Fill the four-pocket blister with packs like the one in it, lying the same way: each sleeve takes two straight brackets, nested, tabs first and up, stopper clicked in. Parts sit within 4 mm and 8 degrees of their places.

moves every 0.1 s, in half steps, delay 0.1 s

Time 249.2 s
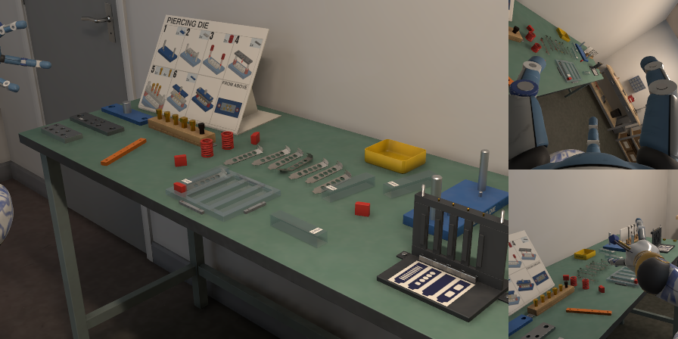C524 R365595640596508474479460411142t500418647i571541647m429541647e245613607

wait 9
R504500500
R530500502t500506500i495497500m505497500
R551500503t500512500i490494500m510494500
R540500503i490494500m510494500
R515500500t500509499i491495499m509495499
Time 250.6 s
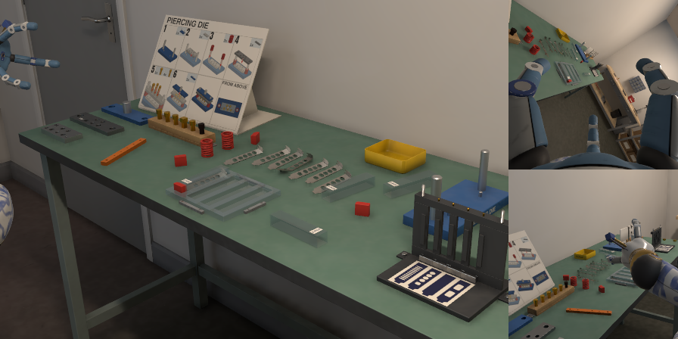C524 R372595641596508473478459411131t500427647i563537647m437537647e247611612

Rt500506500i491495500m509495500
Rt500505500i490495500m510495500
Rt500506500i490494500m510494500
Rt500507500i490494500m510494500 B500499499
Rt500508500i490494500m510494500 B500494497
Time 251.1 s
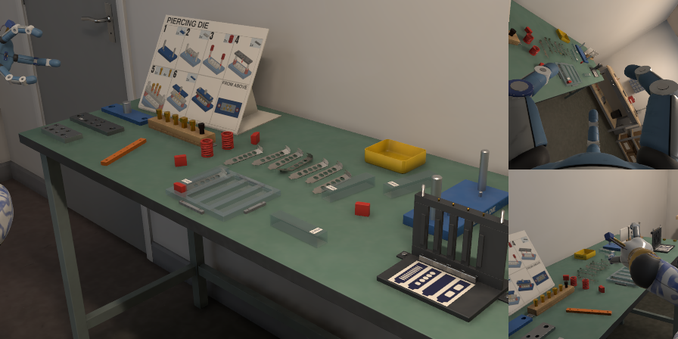C524 R373595641596508474479460411105t500436647i551530647m449530647e248611613

Rt500508500i490494500m510494500 B501486494
Rt500508500i490494496m510494496 B501478490
Rt500508500i490494492m510494492 B501471486
Rt500509500i490494488m510494488 B501464483
Rt500509498i490494489m510494489 B501457480
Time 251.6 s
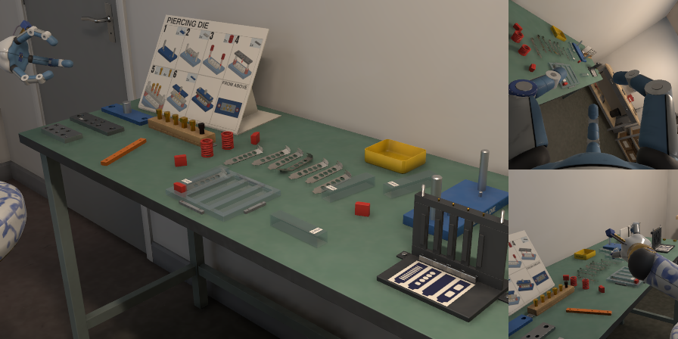C524 R383595636595508471476460412073t500448647i535520643m465520643e257611612

Rt500511493i490495493m510495493 B501451478
Rt500512489i491495497m509495497 B501446475
Rt500513488i491495499m509495499 B501442473
Rt500511492i491494500m509494500 B501438471
Rt500508496i496497500m504497500 B501435470
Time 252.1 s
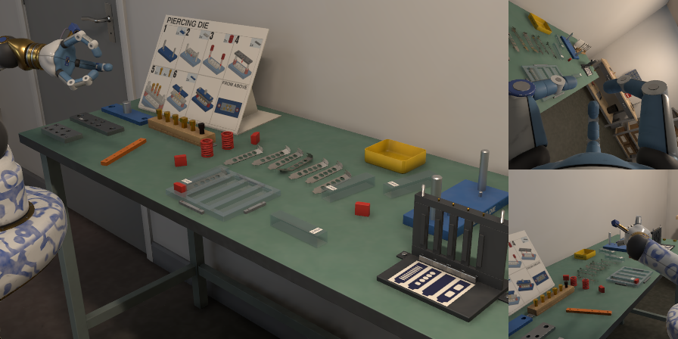C524 R413595619592508463469460414040t500466636i521512633m479512633e285611606

Rt500506499i496497500m504497500 B501433469
Rt500505500 B501432468
Rt500505500 B501432468
Rt500507500 B501433469
Ri499500500m501500500 B501435470
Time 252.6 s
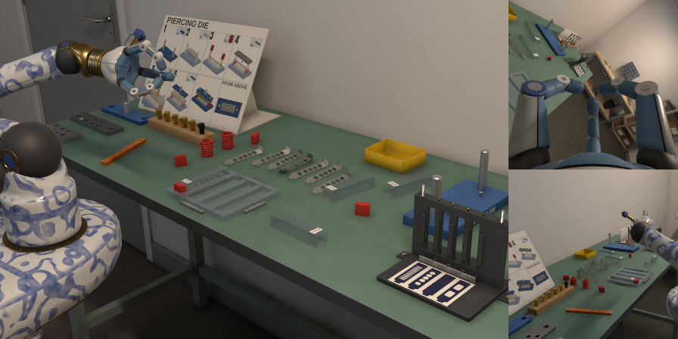C524 R454595590587508451458460419022t500477633i515508633m485508633e322611594

Rt500505500 B501437471
Rt500501499i496498498m504498498 B501441472
Rt500501500i500500499m500500499 B501445474
Rt500501500i501500500m499500500 B501450477
Ri502501501m498501501 B501456480
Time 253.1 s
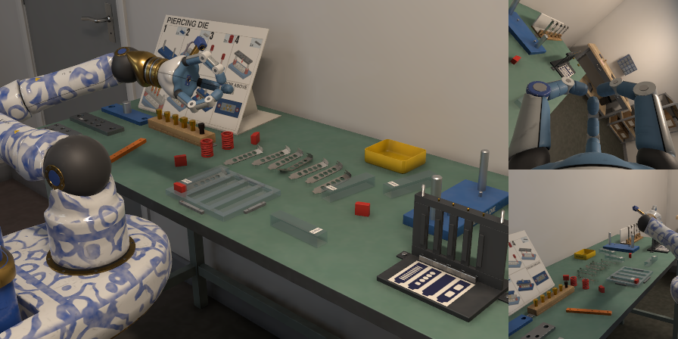C524 R484595562581508443450460424016t500482632i513507632m487507632e354611580

B501462483
B501469486
B501476489
B501484492
B500492496
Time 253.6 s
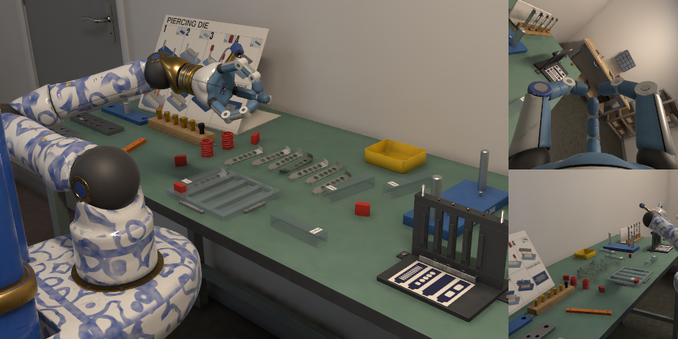C524 R500595546578508438446460426017t500483633i514508633m486508633e372611570

hold
hold
hold
hold
hold
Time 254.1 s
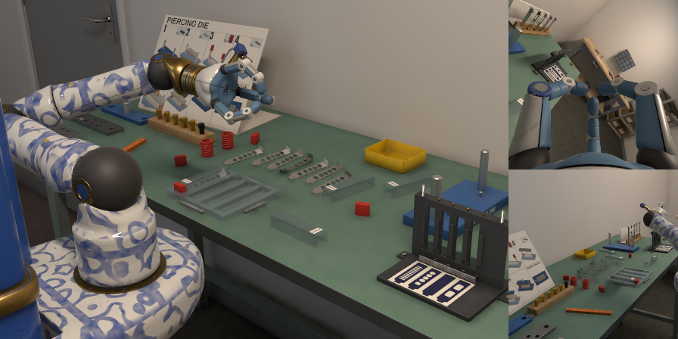C524 R500595545578508438445460427017t500483633i514508633m486508633e374611569

hold
R502500501499500502500
R504504502495500506500
R506512505485502513500
R513520510478502521500
R517530516468502532500e521482516
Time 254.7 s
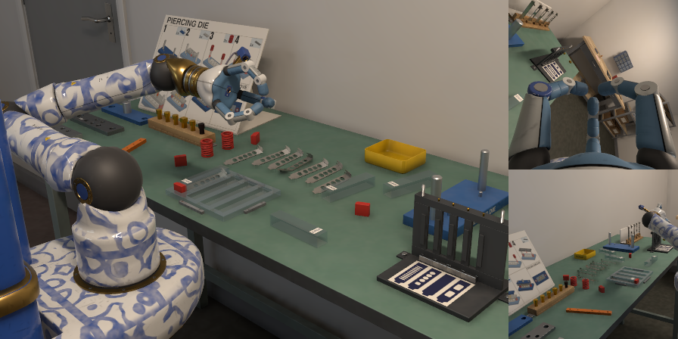C524 R501597546577508437448451430017t500483633i514508633m486508633e375610569

R521540521461500542500e522480519
R522548523453500551500e526472520
R525558527447498559500e534460522
R525568533443496568500e540454523
R522574539439492578500e545452522
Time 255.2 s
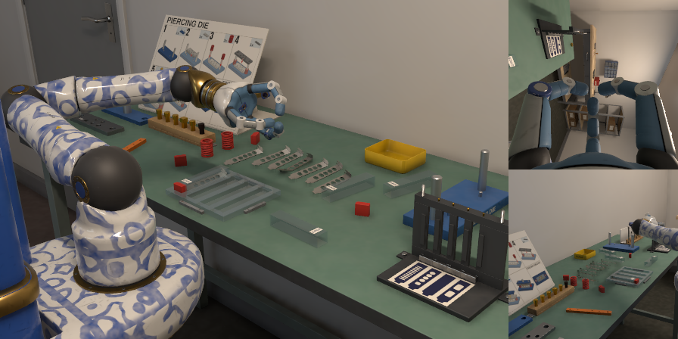C524 R506608551573513432475414456017t500483633i514508633m486508633e382603574

R518582543435488585500e552446521
R513586550435484591500e559440520
R504588559434476597500e559440516
R494586567435470600500
R484580574439462602500
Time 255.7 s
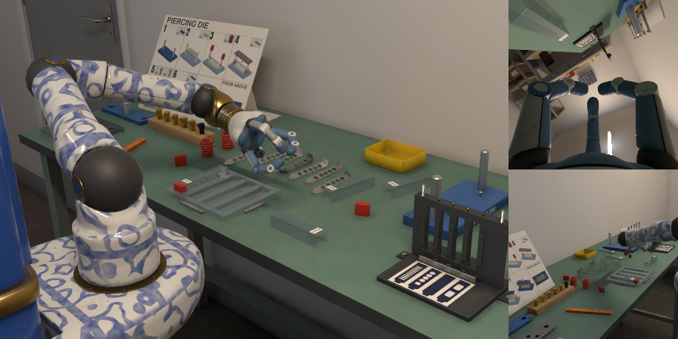C524 R509633566565528430558421523017t500483633i515508633m486508633e396590580

R475570583441456605500
R466554594445448602500
R458534606451440599500
R451516618462432595500e576428477
R443494636482428588500e585418464
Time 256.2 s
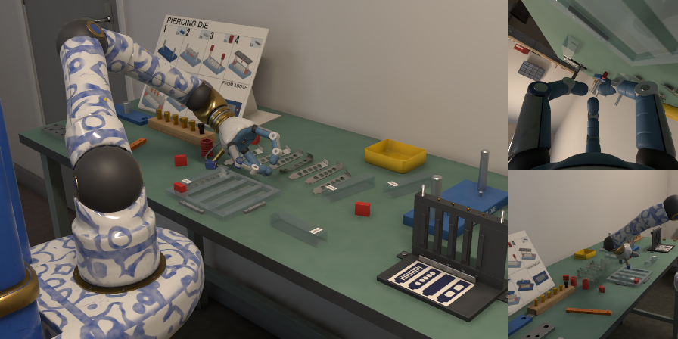C524 R500648591560552439564514576017t500483633i515508633m486508633e413574580

R439464648504428579500e586416451
R443452635517434565500e580428449
R454480598521450551500e578452459
R461520561520466544500e576474473
R462534544519474540500e572484478
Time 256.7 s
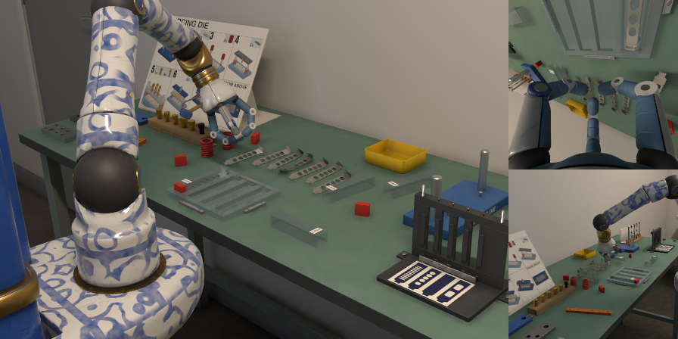C524 R486643623546584472501531595017t500483633i515508633m486508633e435556570

R466526542521474536500e570486477
R477512542521468531500e567488473
R490500546522462523500e565490472
R499490546525458518500e560492470
R502482545525460513500e553492469
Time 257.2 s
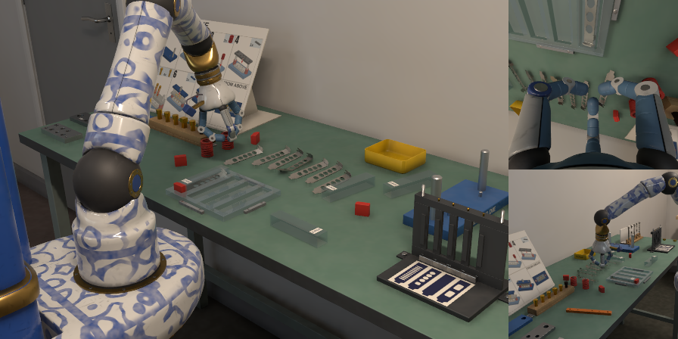C524 R478647636524597498467510594017t500483633i515508633m486508633e452553564

R502474540523464508500e546492470
R501470536522470505500e537492471
R500470529520476505500e530494472
R501472522516480503500e524496476
R503476519513484499500e517496481
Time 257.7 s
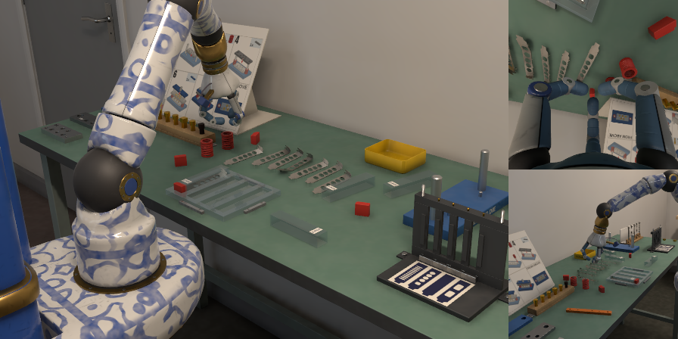C524 R478639648512596525438488578017t500483633i515508633m486508633e463551557

R501482513511488500500
R499490506506494501500
hold
R500500500
hold
hold
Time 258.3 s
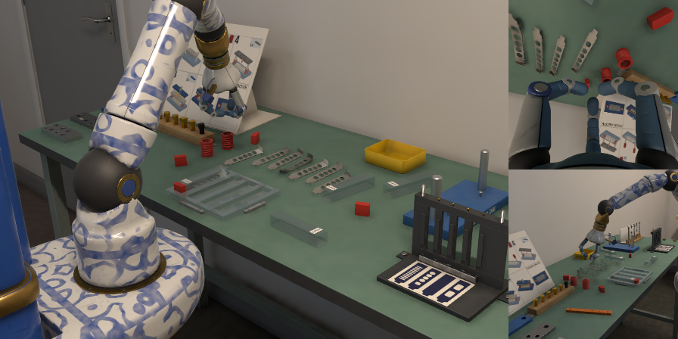C524 R478636650511594532433483572017t500483633i515508633m486508633e466550554

R500524500
R500548500
R500560500502500501500
R501554498
R499534497
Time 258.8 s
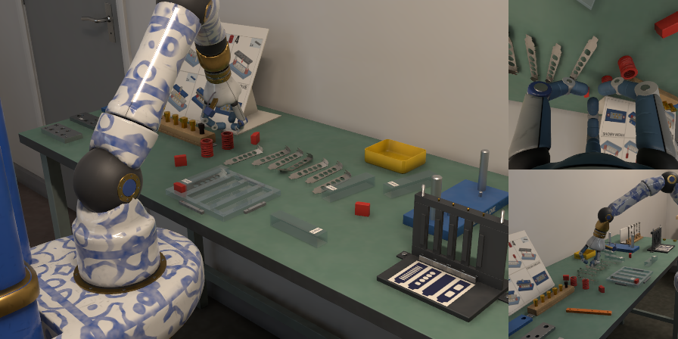C524 R478646650510594532433482572017t500483633i515508633m486508633e467552556

hold
hold
hold
R505524502488500508500
R509550504473498516500
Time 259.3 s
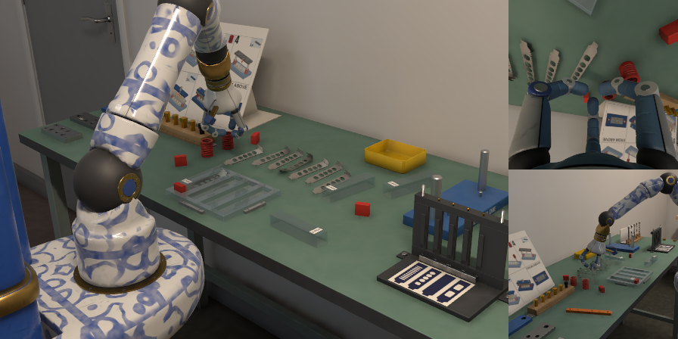C524 R478649650510594532433482572017t500483633i515508633m486508633e467553557

R514562508467498520500
R510558507469500519500
R505552502479500512500
R504544502488500508500
R502524501
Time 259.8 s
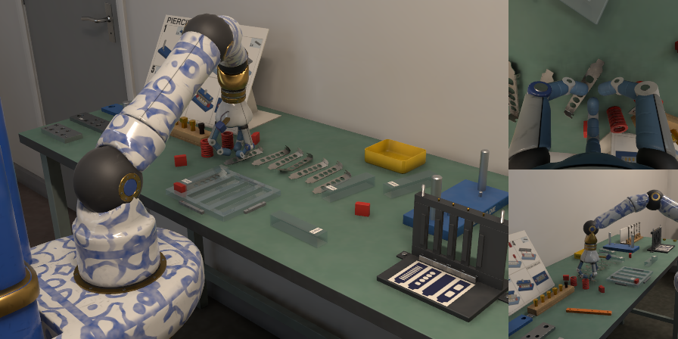C524 R480663651495600509434490575017t500483633i515508633m485508633e475572570

R500508500
hold
Rt500499502
Rt500501502i497499500m503499500
Rt500503502i496498500m504498500
R500500500i496498500m504498500
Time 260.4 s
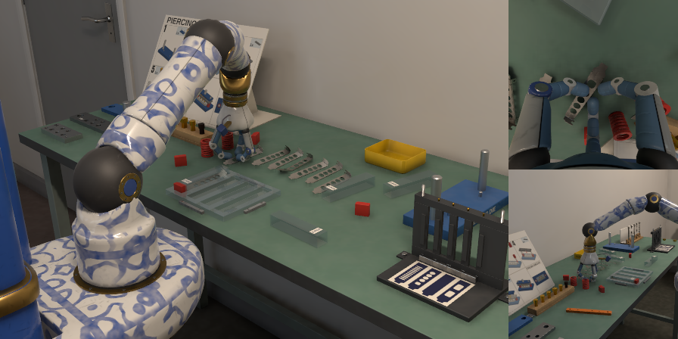C524 R480665651494600506435491575015t500485631i514508633m486508633e475575571

Rt500503501i496497500m504497500
R499500502t500503501i496497500m504497500
Rt500503501i495497500m505497500
Rt500504501i495497500m505497500
R500500500t500504501i495497500m505497500
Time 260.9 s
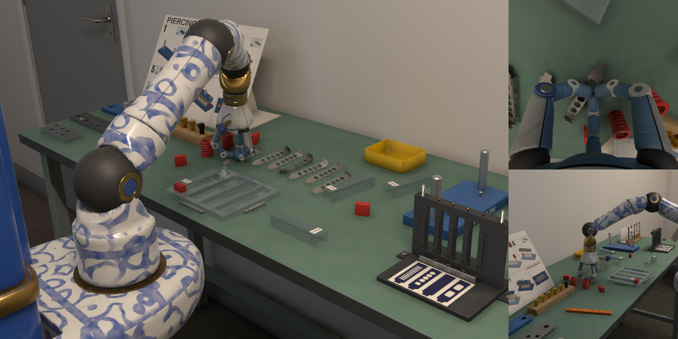C524 R480665651494600507435491575004t500490632i508505633m492505633e475575571

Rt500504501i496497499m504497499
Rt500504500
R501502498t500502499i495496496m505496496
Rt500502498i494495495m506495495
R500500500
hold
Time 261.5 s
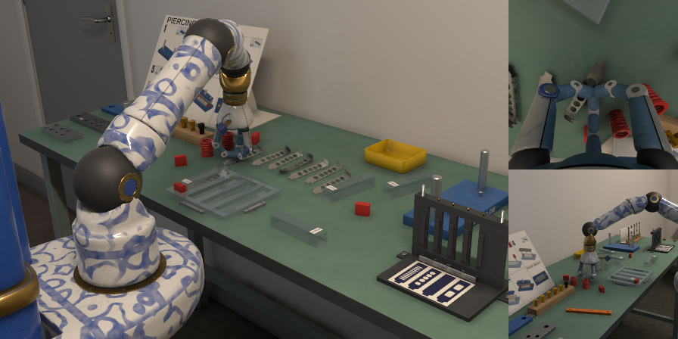C524 R480665651494600507435491575000t500493632i507504634m493504634e475574571

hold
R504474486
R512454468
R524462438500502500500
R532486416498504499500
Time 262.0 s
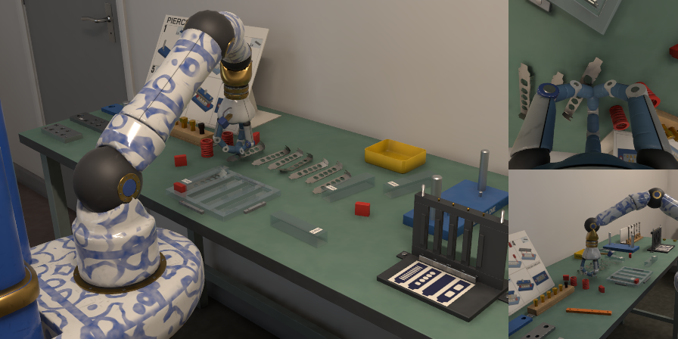C524 R481660648494600507435491575000t500492632i507504634m493503634e476570568

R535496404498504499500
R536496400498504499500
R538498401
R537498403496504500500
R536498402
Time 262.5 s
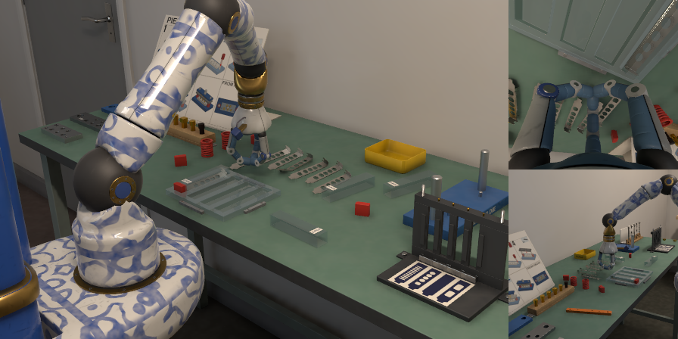C524 R490658623496600507437492577000t500492632i507503634m493503634e479556550

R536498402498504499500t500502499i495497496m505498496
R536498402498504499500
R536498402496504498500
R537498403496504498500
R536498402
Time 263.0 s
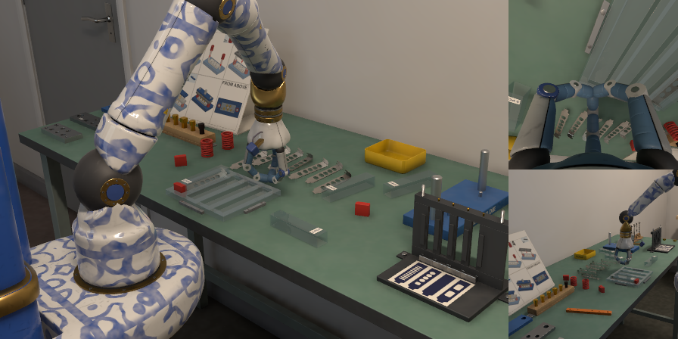C524 R500658597497600505440494580000t500492632i506503634m493503634e478546533

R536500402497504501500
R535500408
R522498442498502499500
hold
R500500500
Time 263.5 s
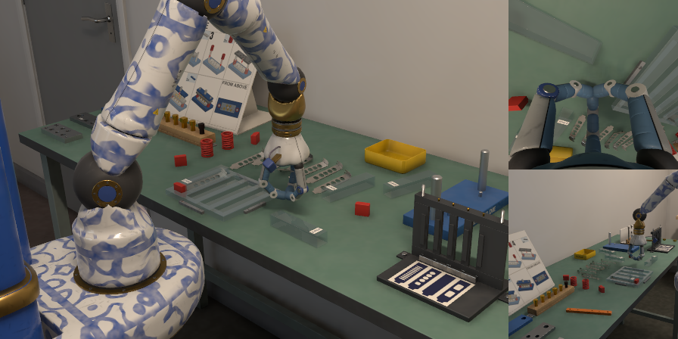C524 R509657574497600505442495581000t500492632i506503634m493503634e475542521

hold
R499498506
R487494538503498497500t500500499i498499497m502499497
R476492573509494495500t500495500i504502498m497503498
R469492593512492492500t500492501i507505499m493505499
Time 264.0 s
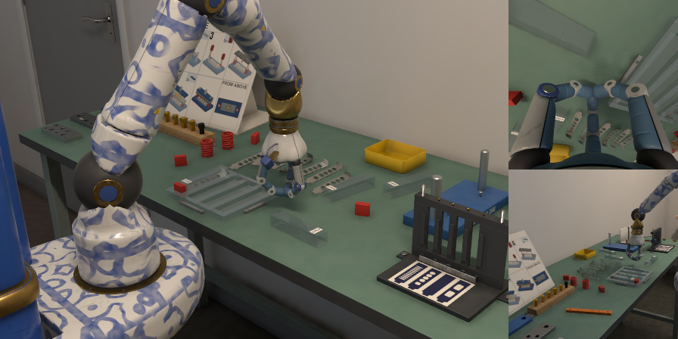C524 R508657577498600505442495581000t500492632i507503634m493503634e475542522

R468494600512492492500t500492501i507505500
R466496603512492492500
R466498603514492493500t500498500
R465498601515492491500i501500500m499501500
R465498601513492491500
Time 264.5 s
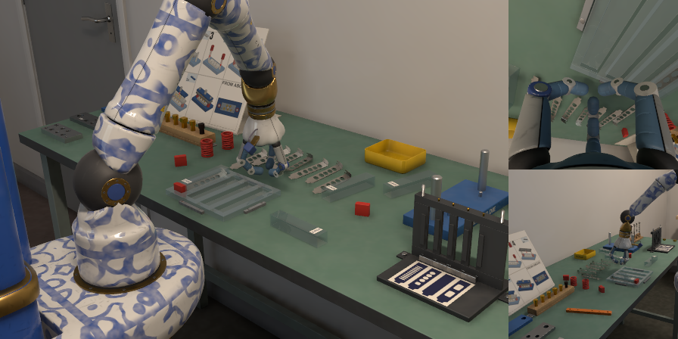C524 R498656607504598517435490575016t500483633i514508633m486508633e475544533

R467498602513492491500
R467498602513492491500
R467496602513492491500
R469496593512492492500
R480498559509496495500
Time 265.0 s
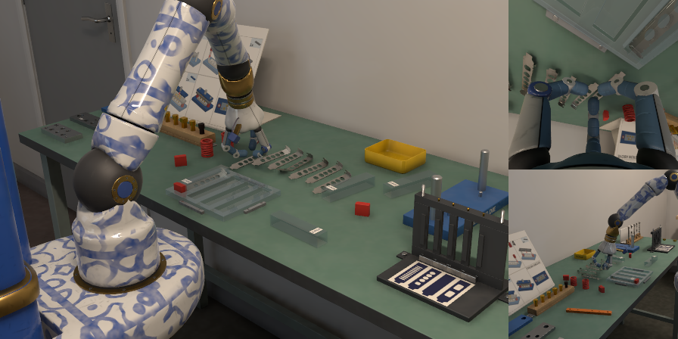C524 R489655634511595528428488569017t500483633i514508633m486508633e472550548

hold
R500498500503500499500
hold
R501502503499500502500
R495512511488500508500
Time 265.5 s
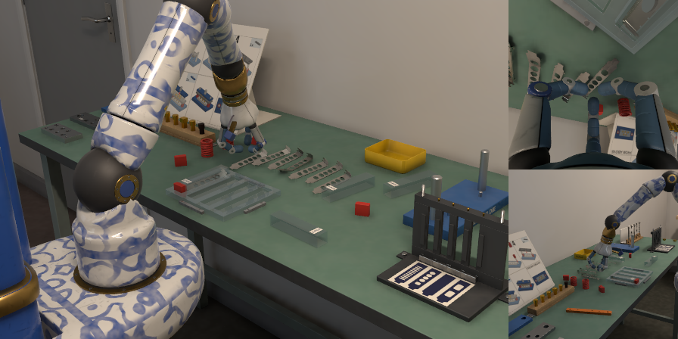C524 R488655639512594531427487568017t500483633i514508633m486508633e470551552

R488526521477498516500e537554539
R484534526472498523500
R486534522472500523500
R486534516480500515500
R491534509488500508500
